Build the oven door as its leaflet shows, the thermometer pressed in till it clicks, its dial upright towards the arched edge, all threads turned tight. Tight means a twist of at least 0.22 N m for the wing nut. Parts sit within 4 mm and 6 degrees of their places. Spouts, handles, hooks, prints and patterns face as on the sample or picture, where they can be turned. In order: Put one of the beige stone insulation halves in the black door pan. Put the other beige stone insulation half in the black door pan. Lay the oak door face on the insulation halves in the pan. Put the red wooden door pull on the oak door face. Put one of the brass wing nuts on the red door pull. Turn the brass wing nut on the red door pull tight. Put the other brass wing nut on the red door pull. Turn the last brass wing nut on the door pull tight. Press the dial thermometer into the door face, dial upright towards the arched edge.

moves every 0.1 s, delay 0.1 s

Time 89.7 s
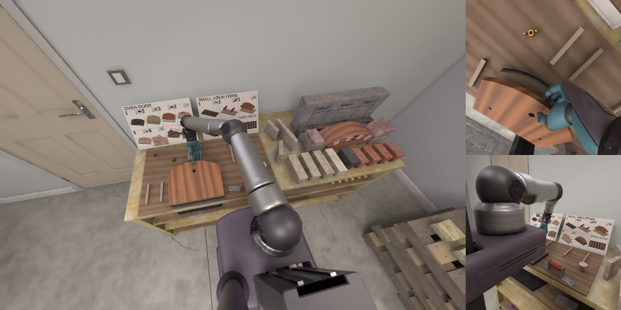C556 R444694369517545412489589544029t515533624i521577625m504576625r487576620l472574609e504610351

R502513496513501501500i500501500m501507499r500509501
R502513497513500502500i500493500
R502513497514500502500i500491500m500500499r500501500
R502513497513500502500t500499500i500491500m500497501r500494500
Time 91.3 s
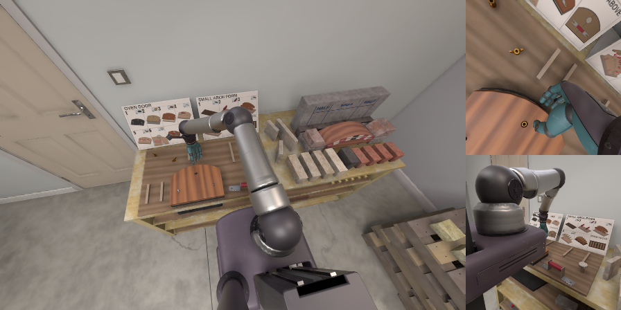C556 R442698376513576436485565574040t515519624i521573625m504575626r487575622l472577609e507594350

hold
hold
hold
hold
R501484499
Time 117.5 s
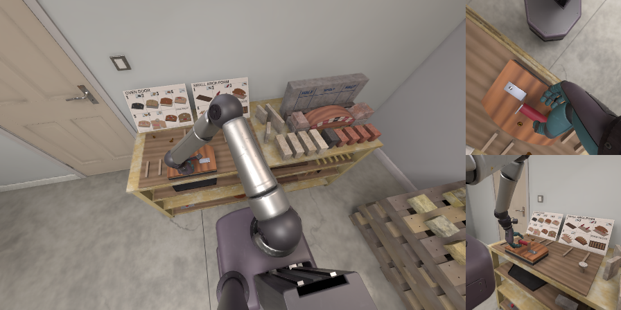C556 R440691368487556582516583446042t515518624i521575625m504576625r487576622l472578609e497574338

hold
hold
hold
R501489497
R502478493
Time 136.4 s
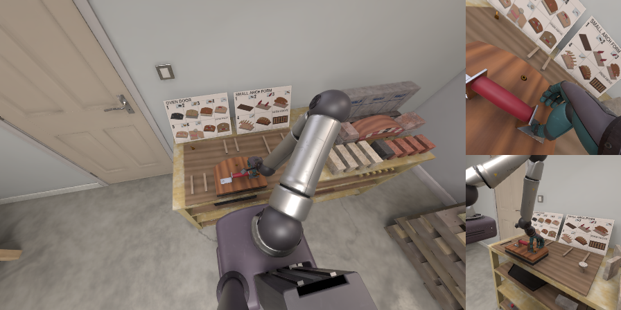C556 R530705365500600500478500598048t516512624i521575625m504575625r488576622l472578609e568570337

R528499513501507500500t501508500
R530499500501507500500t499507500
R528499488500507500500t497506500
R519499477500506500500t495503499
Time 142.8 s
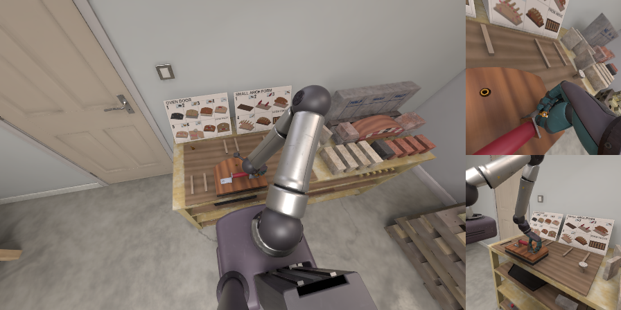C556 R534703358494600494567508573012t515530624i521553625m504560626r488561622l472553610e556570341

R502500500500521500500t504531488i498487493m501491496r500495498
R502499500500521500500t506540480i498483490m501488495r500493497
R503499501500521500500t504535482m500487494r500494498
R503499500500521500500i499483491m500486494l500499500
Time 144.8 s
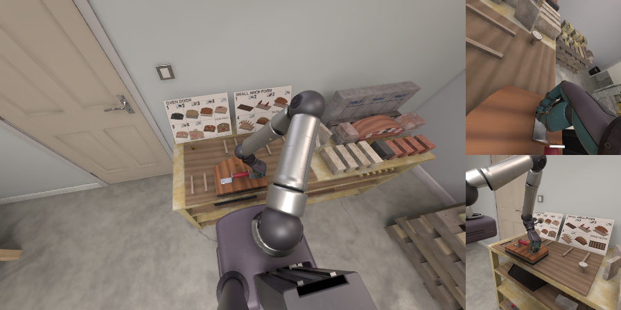C556 R537704359492600500599508490002t514536623i521547623m505558625r488559622l472552610e557575344

R501500499501508500500
R501500499501508500500
R501500499501508501500t507535481r501492497
R502500499500508501500
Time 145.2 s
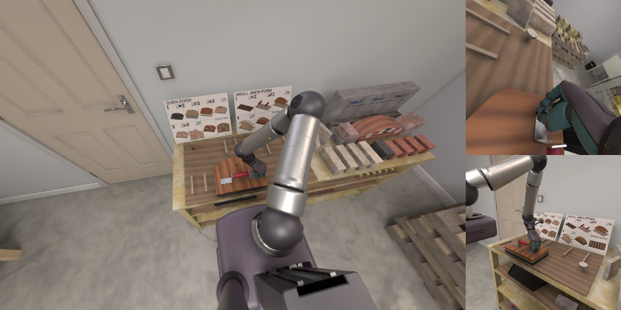C556 R537704359493600501598507482002t514536623i521547623m506558625r487559622l472552610e557576344

R502500499500508501500
R501500499500508501500
R501500498501508500500t508536481i499487493
R501500498501508500500
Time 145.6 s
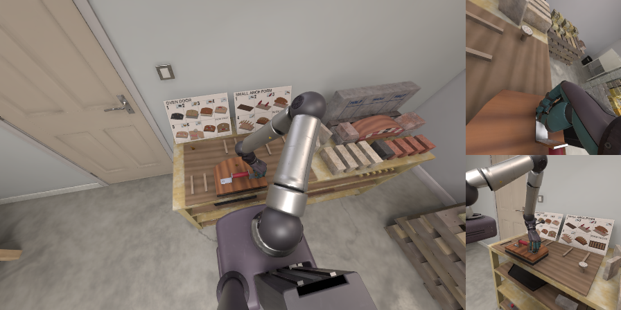C556 R537704359492600501597508475002t513535623i521546623m506558625r488559622l472552610e558577344

R501500498501508500500
R502500498500509501500
R502500498500513501500
R502500498500516501500
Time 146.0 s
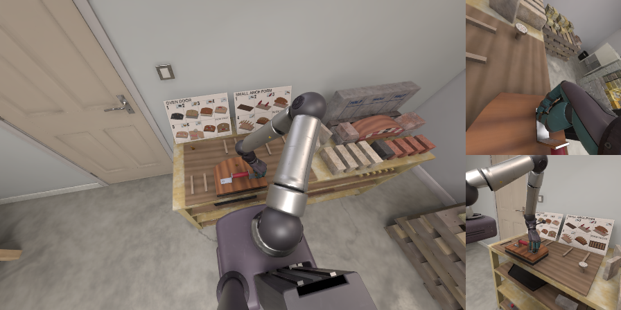C556 R538704359492600502594508468002t513535623i520546623m506558625r488560622l472552610e558577344

R502500498501514500500
hold
Rt510537480i500489493m499486493
hold
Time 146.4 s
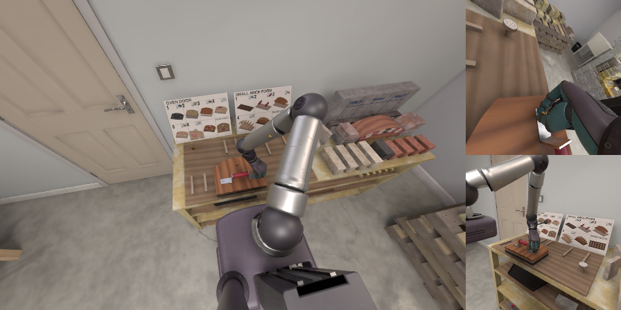C556 R538704359493600503590508456002t513535623i520546622m506558625r488560622l472552610e560578344

hold
R500499498t508529487i500492496m500489495r500493497
Rt503511497i500498499m500496499r500498499
R500498498t500499500i500501500m501501500r500501500l500501500
Rt500497500i499504501m501503500r500503500l500504500
R500496499t500496500i500505501m500506500r500505500l500506500
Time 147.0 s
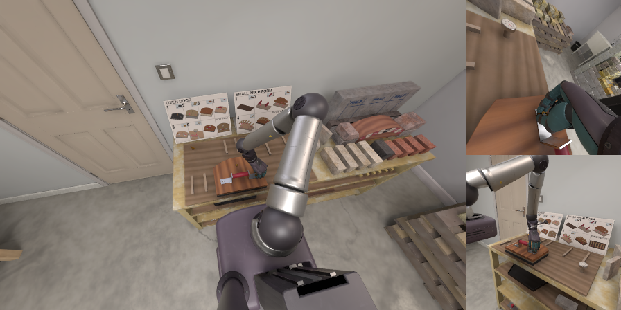C556 R538703359493600504589508455006t512532624i520546622m505559625r488561622l472553609e560578344

R500495499t502491500i500518502m500512500r500509499l500513500
R500491500t502493500i501517502m499507500
R500489499t502496500i501514502r500503500l500508500e505494495
R500485499t501500500l500507500
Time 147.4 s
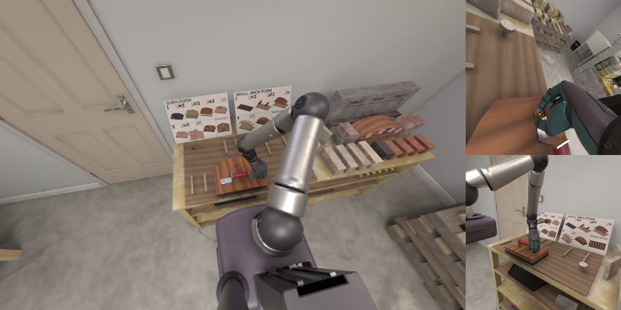C556 R538702359493600504589508455027t514524624i520563624m505569625r488570621l472565610e560577344

R501484499i500503501
R501486499
R500489500
hold
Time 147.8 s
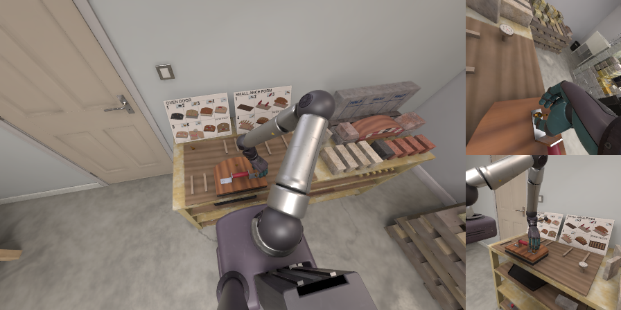C556 R538697359493600504589508455028t514525624i521568625m504568625r488569622l472571610e561573341

hold
hold
hold
R494486502500497500500t501503500i500498500m500499500r500498500l500498500
R486472506500494500500t502515497i500492498m500496499
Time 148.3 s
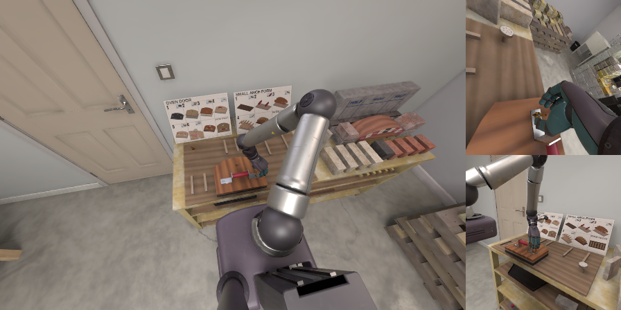C556 R538696359493600504589508455028t514525624i521568625m504568625r488569622l472571610e562572341

R473460513500489499500t501506499i500496499m500498499
R462456519500484499500t501516495i500491497m500494498
R452459524500480499500t499493502i500504501m500501501
R446464527500477499500
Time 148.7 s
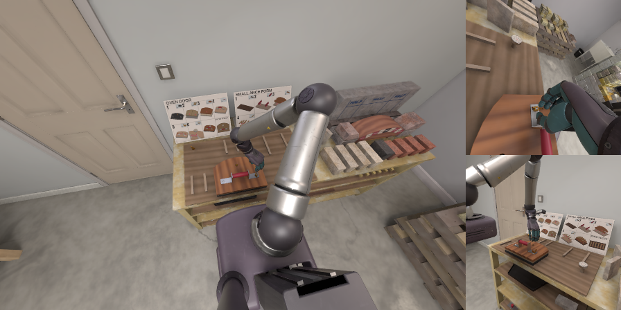C556 R530684363493600503594507466008t516538621i521560623m504564624r488567622l472569610e558567339

R442472528501475499500m500503501
R439477529501474498500
R438483530501473498500
R436488531501473498500
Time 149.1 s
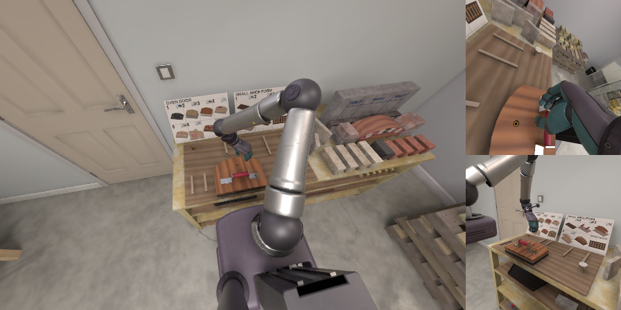C556 R512676373494600501600506493024t515528624i521566625m504566625r488567622l472569610e547564340

R436493532501473499500
R436497532501473499500
R436500532501473499500
R436504531501473499500
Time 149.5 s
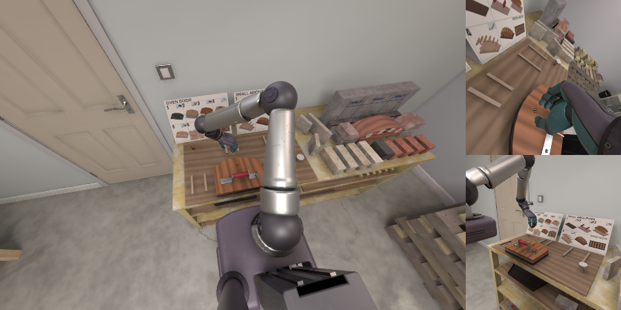C556 R492673383496600500597504522024t515528624i521566625m504567625r488567622l472569610e534569344

R437508531501473499500
R438511531501473499500
R439515531501473499500
R439519531501473499500
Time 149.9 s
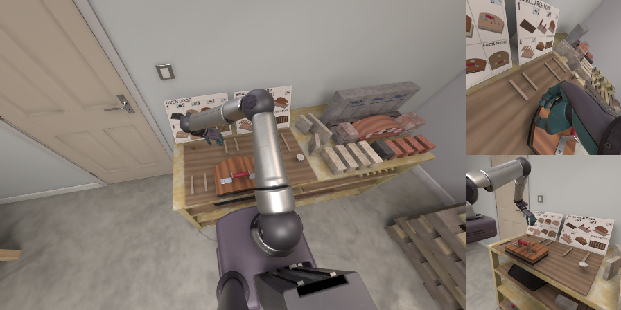C556 R472676393497600499587503549024t515528624i521566625m504567625r488567622l472569610e521576347

R440524530501474499500
R442528530501475499500
R444532528502476499500
R447537527502478499500
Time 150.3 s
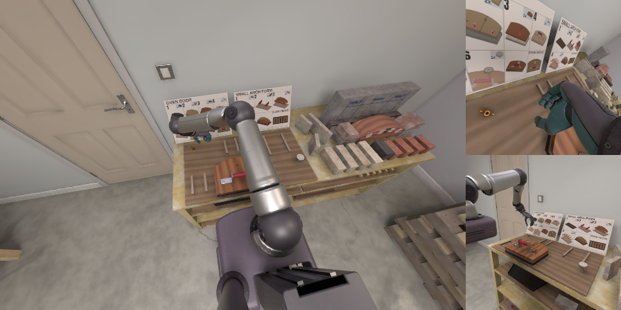C556 R452683403499600499570502572024t515528624i521566625m504567625r488567622l472569610e508588349

R451542525501482500500
R455547523501488500500
R465546519501493500500
R476542513
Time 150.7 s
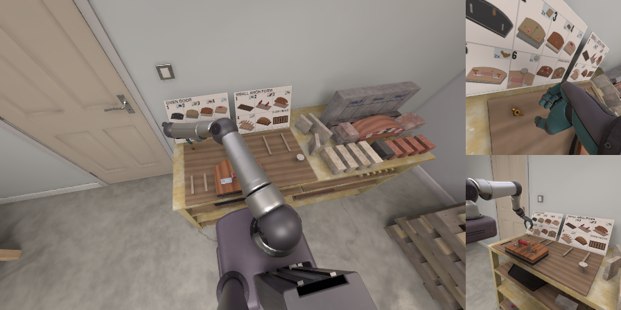C556 R436696411501600499555501583024t515528624i521566625m504567625r488567622l472569610e495604347

R487531508
R494519504
R498509502
hold
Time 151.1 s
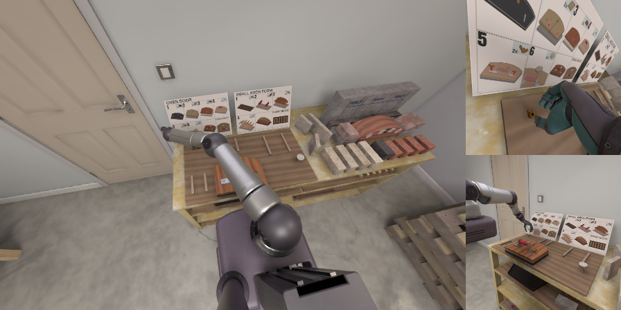C556 R431706414501600499554500584024t515528624i521566625m504567625r488567622l472569610e486619342

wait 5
R502499499
hold
R503498499
hold
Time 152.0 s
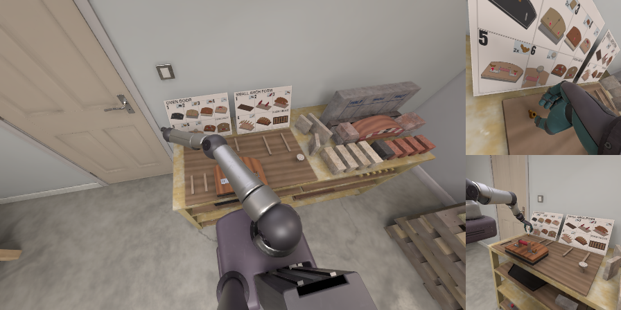C556 R431707414501600500554500584024t515528624i521566625m504567625r488567622l472569610e485620342

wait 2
R501499499
hold
R501502499
R501506499
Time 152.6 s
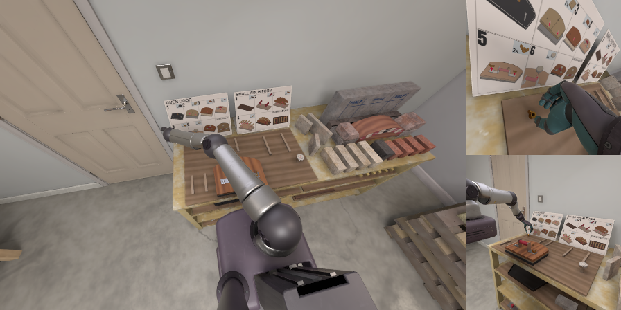C556 R431707414501600500554500584024t515528624i521566625m504567625r488567622l472569610e485620342

R501513499
R501518499
R501522499
R501522499
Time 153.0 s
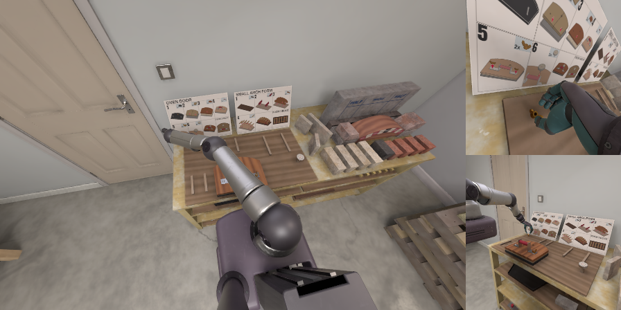C556 R431710414501600500554500584024t515528624i521566625m504567625r488567622l472569610e484623341

R501519499
R502514499
R501508499
hold
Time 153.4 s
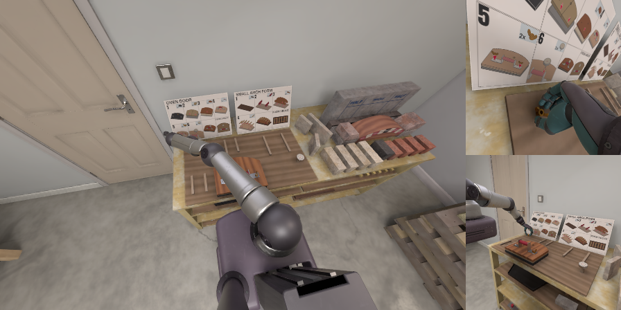C556 R431717414501600500554500584024t515528624i521566625m504567625r488567622l472569610e482630338

hold
Rt501505500i500496500m500495500r500494500l500494500
hold
Rt501505500i500496500m500495500r500494500l500494500
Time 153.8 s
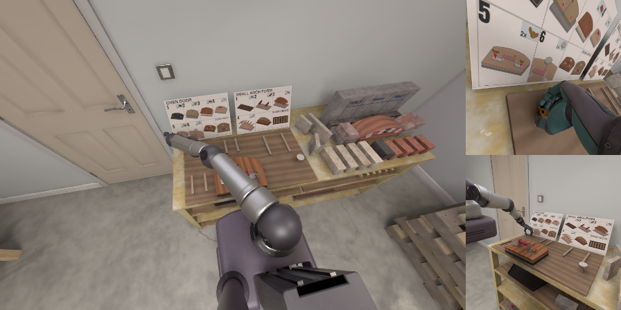C556 R431718414500600500554500584023t514528624i521565625m504566625r488566622l472568610e482631337

Rt501506500i500496500m500495500r500494500l500494500
Rt501506500i500496500m500495500r500494500l500494500
Rt501507499i500496500m500495500r500494500l501494500
Rt501508499i500495500m500495500r500494500l501494500
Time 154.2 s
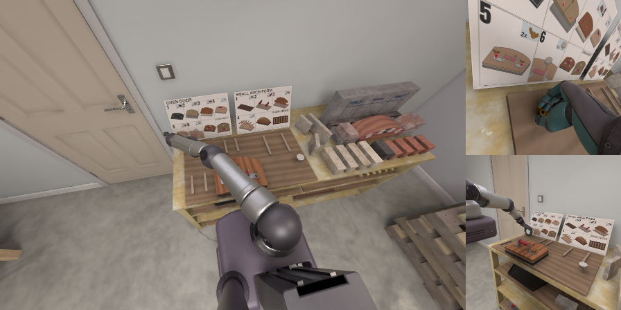C556 R431717414500600500554500584013t514531625i521560625m504559625r488558622l472559610e482631338

Rt501503499i500495500m500500499r500495500
Ri500495500m500500499
Rt500505499i500499500m500498499r500498499l500498499
Rt501512497i500497499m500495499
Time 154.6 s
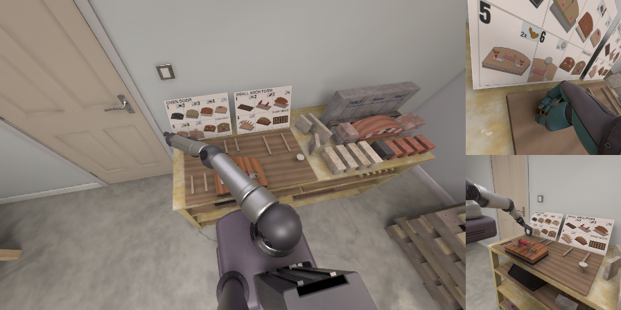C556 R431717415500600500554500584010t515532625i521555626m504558625r488552622l473554610e482631337

Rt502519494i500494497m500494498
Rt502523492i499491496m500494497
Rm501493497r500497499
hold
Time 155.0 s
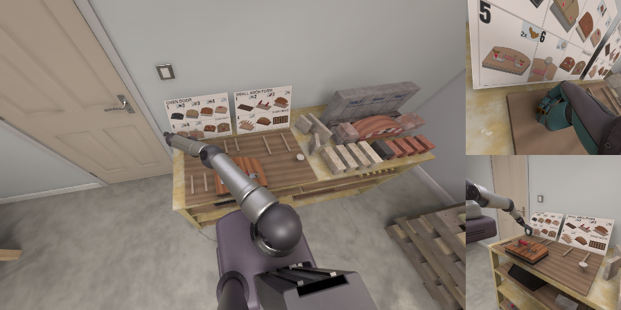C556 R431718414500600500554500584006t515534625i521554625m504557625r488551622l473552609e482631337

Rt501520493
Rr501497499
hold
hold
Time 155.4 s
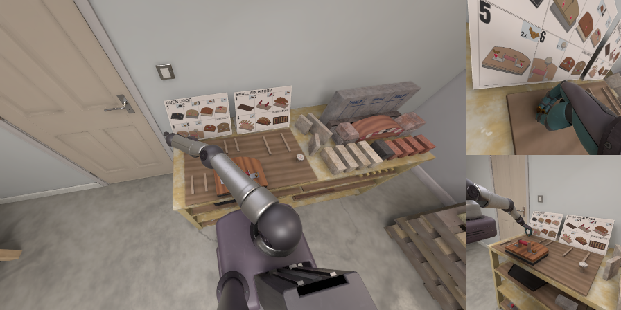C556 R431718414500600500554500584006t515535625i520554625m504557626r487550622l473552609e482631337

R508496492500505500500
R514491485500512500500
R524483474500521500500
R532476465501529500500
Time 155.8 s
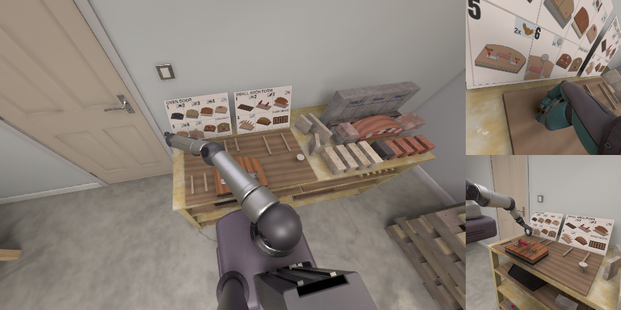C556 R433717412500600500559500581006t516535625i520554625m504557626r488550622l473552609e483628339

R539473457501536500500
R543474452500540500500
R544476450500541500500
R544479449499542499500t499519493
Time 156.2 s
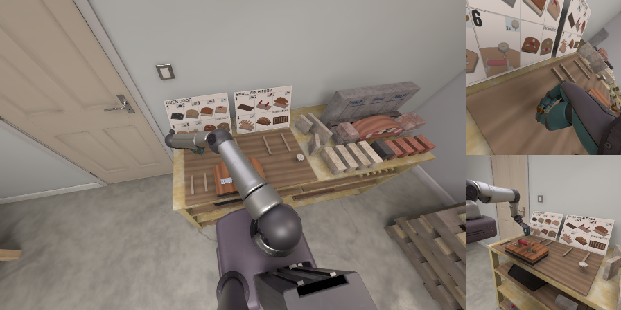C556 R444709399499600501585500553006t516535625i520554625m504557626r488550622l473552609e490616345

R544481449499542499500
R544482449499542499500
R544483450499542499500
R545485450499543499500
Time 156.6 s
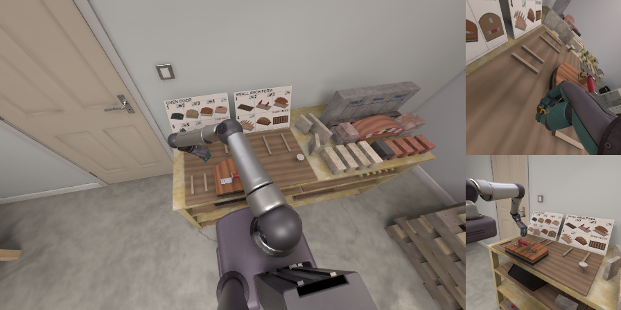C556 R458704383500600501599500511006t516535625i520554625m504557626r488550622l473552609e500608349

R545487449499543499500
R544488449499543500500
R544489449499542500500
R544491450499542500500
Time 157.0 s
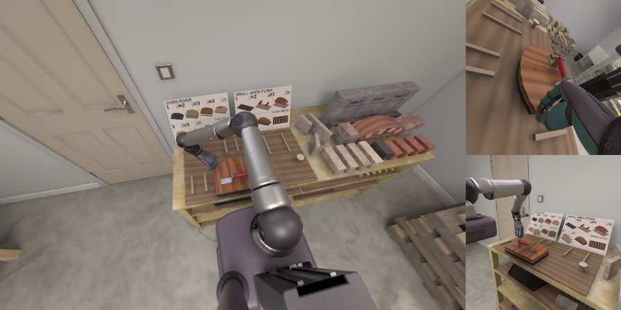C556 R471700368500600501594500466006t516535625i520554625m504557626r488550622l473552609e513602353

R543495450499542500500t498519493r500497498
R541498452499540500500
R534501460499533500500
R526503470499525500500
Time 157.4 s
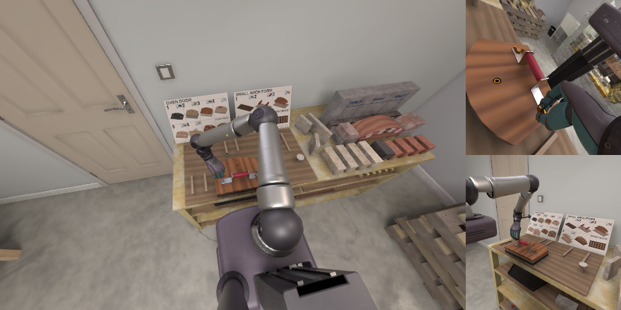C556 R484699353500600501570500429006t515535625i520554625m504557626r487550621l473552609e530598355

R516504481499516500500
R510505488499510500500
R505505493
R503504497500503500500
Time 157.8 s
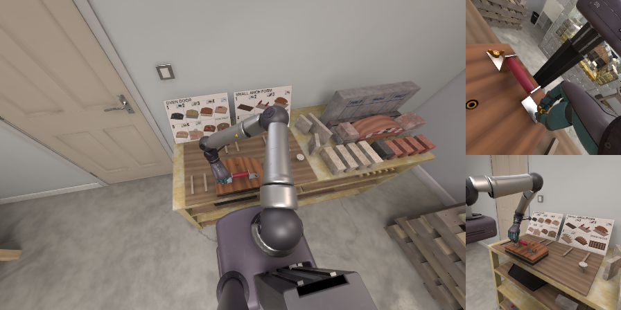C556 R489700347500600500556500417006t515535625i520554625m504557626r487550621l473552609e539597355

hold
hold
R501499499t497519493m500492497r501497499
hold
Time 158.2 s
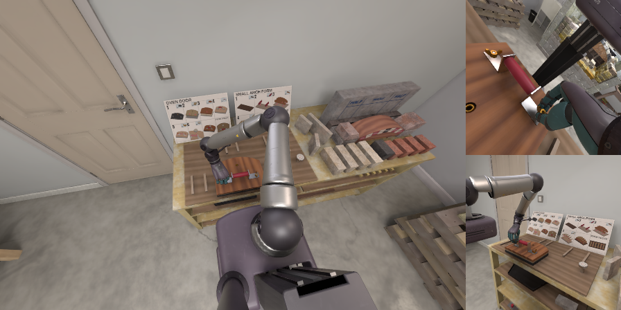C556 R489701346501600500555500416006t515535625i520554625m504557626r487550621l473552609e540597355

hold
R500500499
R500501500
R499502500
R500503500
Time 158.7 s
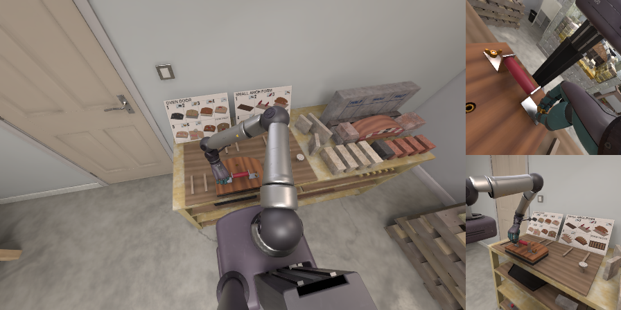C556 R489701346500600500555500416006t515535624i520554625m504557626r487551622l473552609e540597355

R500503499
hold
R500502498
R500502498
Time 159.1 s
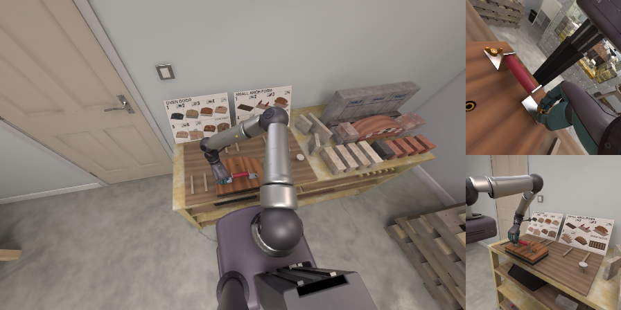C556 R489702347501600500555500416006t515535624i520554625m504557626r487551622l473552609e539598355

R500503498
R501503499
R501504499
R501503500
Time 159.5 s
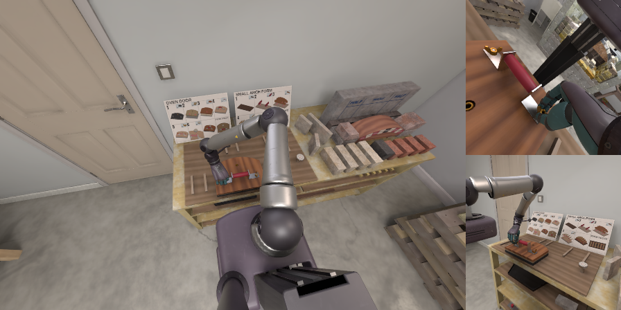C556 R489703346501600500555500416006t515535624i520554625m504557626r487551622l473552609e539599355

hold
R501501499
Rt497518493m501492496r501496498
hold
hold
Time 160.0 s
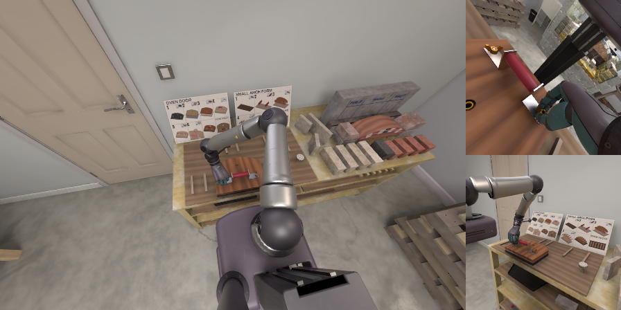C556 R489704346500600500555500416006t515534625i520554625m504557626r488551621l473552609e539600355

Rt498510497i500496498m500496498r500498499
R501500498t500501500i500501500m499500500r500500501
R501500497t500498500i500503500m500502500r500503500l500502500
R501500496t500497499i500504500m500505500r500505500l500505500
R502500495t500491499i500512500m500511500r500518500l499514500
R502500495t499483499i500519501m500517500r500521500l500521501
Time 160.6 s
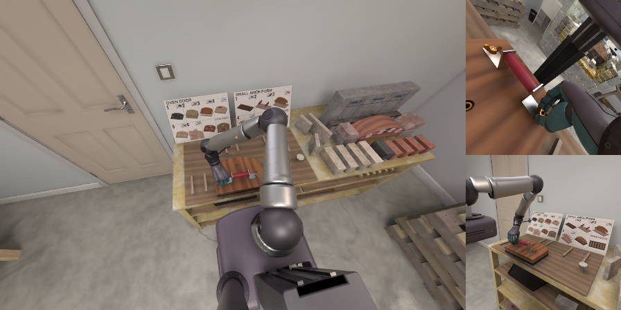C556 R489704346500600500555500416014t516530625i520557625m504560626r487554622l473556609e539599355

R502499494t499483499l500518501
R503499495t500492500r500510500l500512500
R507500496500501500500t500500501i501502500m500502500r500504500l500505499
R512501498500502500500t500504501
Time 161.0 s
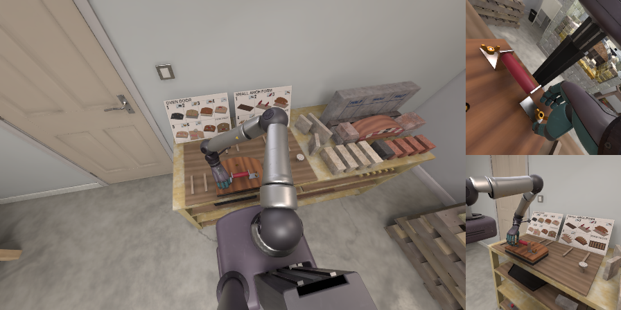C556 R490704344500600500555500416046t515515624i520575626m504576626r487575622l472576610e539599355

R517501498500503500500t500503500
R520500495500505500500
R519500486500506500500
R515499478500506500500
